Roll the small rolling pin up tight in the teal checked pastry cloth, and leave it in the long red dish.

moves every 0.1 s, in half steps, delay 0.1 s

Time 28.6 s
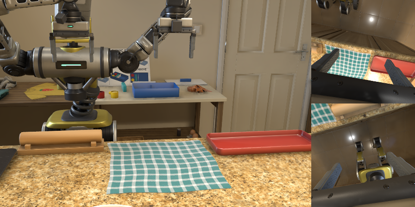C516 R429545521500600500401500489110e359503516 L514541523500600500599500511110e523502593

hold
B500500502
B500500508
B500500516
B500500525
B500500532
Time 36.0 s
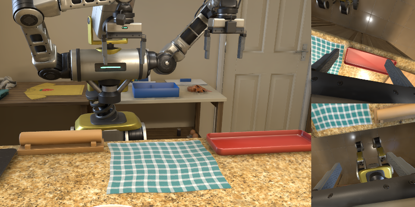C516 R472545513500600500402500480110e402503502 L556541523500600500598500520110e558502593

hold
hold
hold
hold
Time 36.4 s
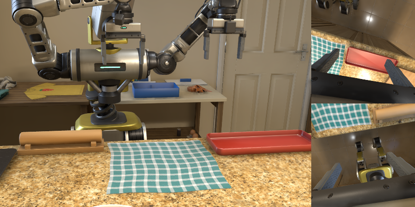C516 R472545513500600500402500480110e402503502 L556541523500600500598500520110e558502594

hold
L504502502
L509502505497500501500
L517504506495502504500
L524508510495502506500e511516519
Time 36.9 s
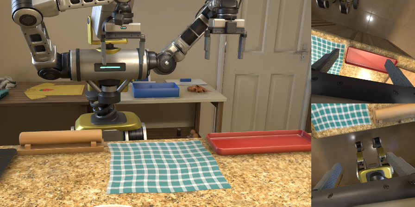C516 R472545513500600500402500480110e402503502 L558541524498600498598502520110e560504595

L529512513493502505500e511520523
L531518514492504507500e516528526
L536522514491506509500e520538526
L540528514488506510500e522544527
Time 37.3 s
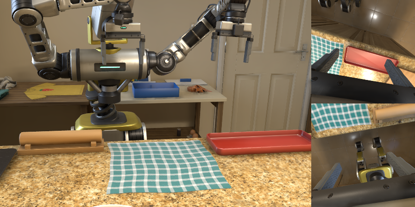C516 R472545513500600500402500480110e402503502 L565545527493599492598509516110e563510600

L540536514488508510500e524550528
L537542512488512510500e526554524
L531550505487516512500
L526556497486520511500
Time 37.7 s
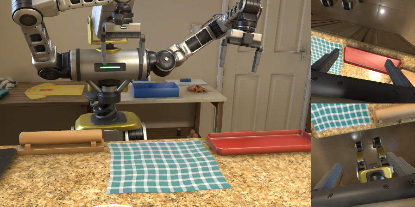C516 R472545513500600500402500480110e402503502 L573554529483597484598518507110e569522605

L521562490486524511500e529570504
L512564481487528509500e530574493
L501566471487530509500e530574481
L490566461486536506500e527570473
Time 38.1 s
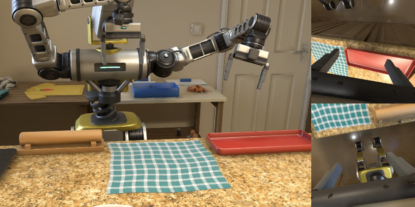C516 R472545513500600500402500480110e402503502 L575567525472593478596525485110e575537604

L482562452485540503500e525564463
L473556451487542500500e523556455
L468546452488542496500e519544454
L467536459491542495500e515532454
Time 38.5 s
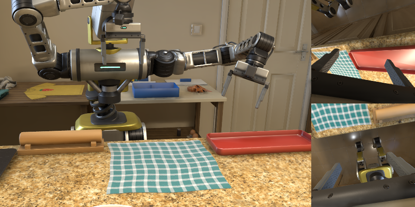C516 R472545513500600500402500480110e402503502 L570580515464591479586523454110e580549595

L468528466492542494500e510522454
L470522471496542491500e507518454
L470516471495542488500e507514452
Re499500497 L472510470496540487500e503498454
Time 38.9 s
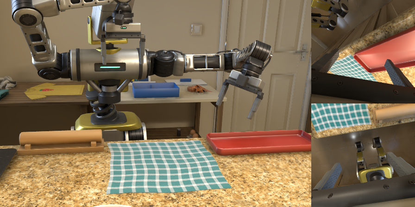C516 R472545513500600500402500480110e402502502 L563584508464592486568515428110e582554585

Re501504498 L478506473497540485500e502488456
L480500474496542482500e498482454
L481498475497542479500e498478454
L486496479499536479500e497476462
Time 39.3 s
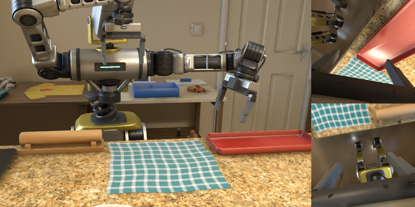C516 R472545513500600500402500480110e402503502 L559585503473596493546507411110e582551576

L493494483498532481500e496474469
L498490486500528482500e495470475
L501490489500526482500e495472479
L502488492500522482500e495476479
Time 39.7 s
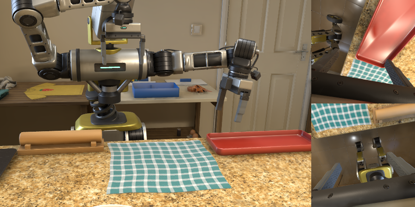C516 R472545513500600500402500480110e402503502 L558583500485599497525501403110e581545570

L504488493502518483500e495476484
L505490494501516485500e495476488
L507490495501514489500e495478493
L505492498500510491500e496482495
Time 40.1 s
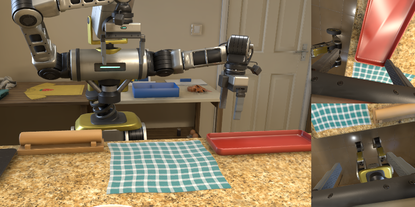C516 R472545513500600500402500480110e402503502 L559581498496600499513500401110e580540567

L505494498502506492500
L503496499501504494500
hold
L500498500
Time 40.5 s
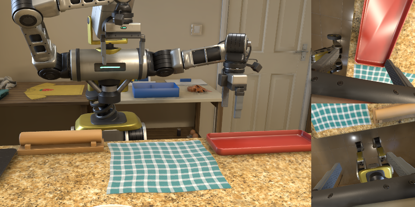C516 R472545513500600500402500480110e402503502 L560580498500600500510500400110e579538566

hold
hold
hold
R488510492498512499497
R473520482499528497491
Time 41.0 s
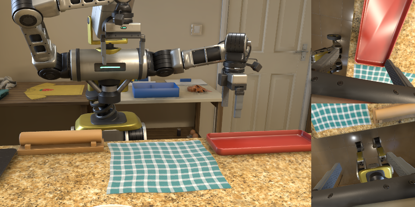C516 R472545513500600500402500481109e401503502 L560580498500600500510500400110e579538566

R451534468498550495500 L500500500
R437546457496566494493e418506503
R430552453495572493500e412506509
R428554452495574493494e416512511
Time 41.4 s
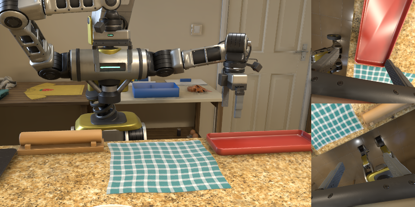C516 R461553505503600497402504521094e385505502 L560580498500600500510500400110e579538566

R426554451495576493500e421516514
R427554449495576493493e427518517
R426552451494576495500
R426552451494576495494
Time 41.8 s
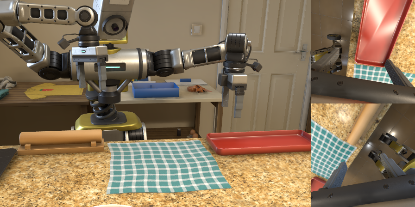C516 R445565495506599490429511569081e368509505 L560580498500600500510500400110e579538566

R428552452495574493500
R431550454495570493497
R446540466496556495500e463518515
R463526477497538496500e478510513
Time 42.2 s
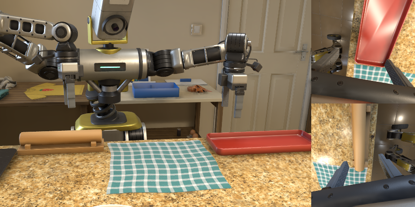C516 R430576485504599484474516595072e357515508 L560580498500600500510500400110e579538566

R481512488498520499500
hold
hold
hold
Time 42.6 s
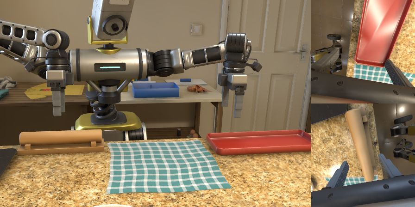C516 R426578483502598483487517598072e356515509 L560580498500600500510500400110e579538566

hold
R502512496
R505530494
R507554490
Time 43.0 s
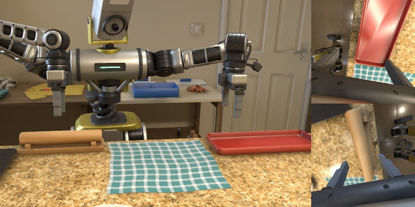C516 R427580482502598483487517598072e356516508 L560580498500600500510500400110e579538566

R508570488
R504572488
R501562489e513516480
R501540494
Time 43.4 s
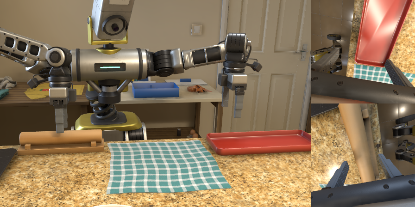C516 R428594480502599483487517598072e359520503 L560580498500600500510500400110e579538566

R502522496
R501508498500502500500
hold
R500500500
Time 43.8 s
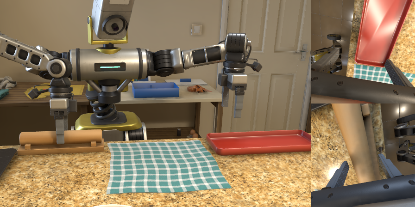C516 R428599479502598483487517598072e360521501 L560580498500600500510500400110e579538566

R500500500500500500460
R500500500500500500460
R500500500500500500461
hold
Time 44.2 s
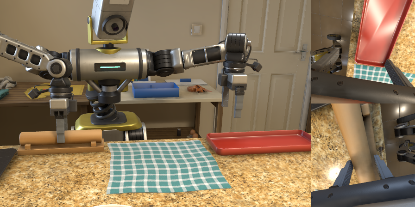C516 R428598479502598483487517598042e360521501 L560580498500600500510500400110e579538566

hold
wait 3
R500484500
R503468499
R525452495
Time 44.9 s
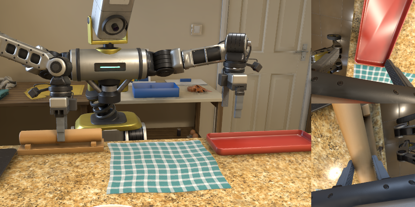C516 R428595479502599483487517598042e360520502 L560580498500600500510500400110e579538566

R554446491
R583464486
R603488483500502500500e600478466
R610502482e611488467
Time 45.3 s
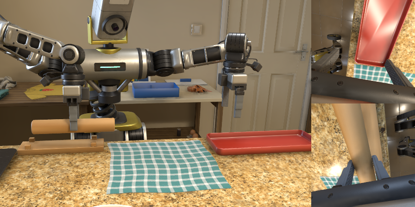C516 R444588476501599483488517598042e375515497 L560580498500600500510500400110e579538566

R610502482e608496472
R610504482e607506478
R611504480499502497500e607512485
R613502481
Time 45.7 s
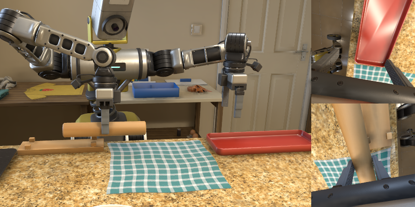C516 R468589472501599483489517598042e399516492 L560580498500600500510500400110e579538566

R613500481
R610502482498502499500
R608506481
R597518482
